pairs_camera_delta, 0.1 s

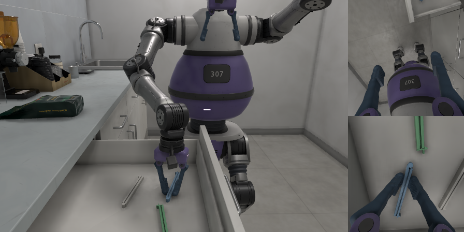R -9 205 711, -2 98 21, -97 -8 24, 11. L 154 -264 854, 0 95 31, -100 1 -1, 100. Camera 431, 0 -95 -31

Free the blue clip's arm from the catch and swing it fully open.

R: position x=+0 y=-5 z=-2 grip=-11 | L: position x=+2 y=+3 z=-2 rotation rx=+1.1 ry=-1.4 rz=+1.0
